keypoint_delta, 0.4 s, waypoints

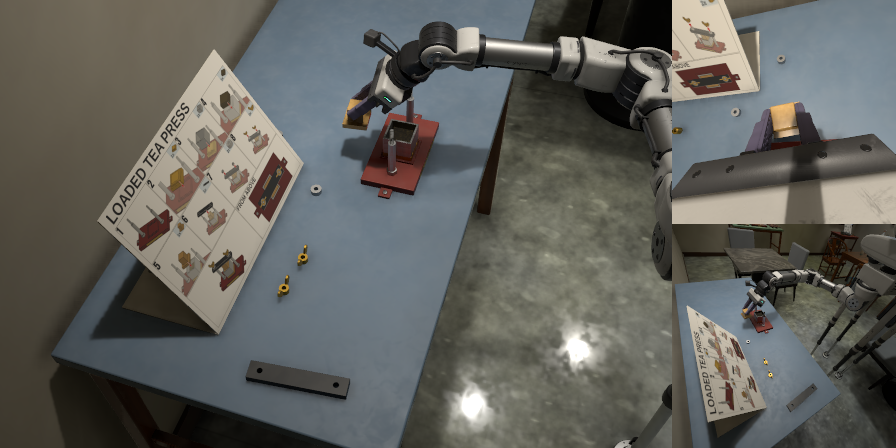R -17 1007 1098, -66 74 15, 22 0 98, 31. Base. Camera 1127, -4 78 62, 100 6 0

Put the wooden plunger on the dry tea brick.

R578486471509500546500500486 B500500500
